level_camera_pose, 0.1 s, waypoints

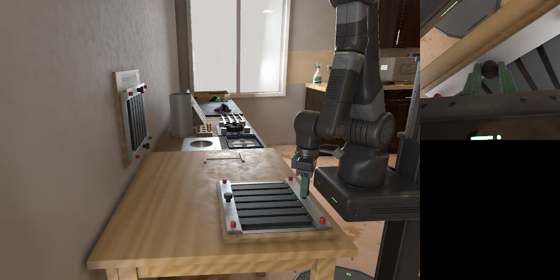R 295 412 771, 0 100 0, -46 0 -89, 26. Base. Camera 464, -1 29 96, 100 3 0
R574603443500600500454500411026 B500500500

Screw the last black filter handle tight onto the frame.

R574603443500600500418500443000 B500499500
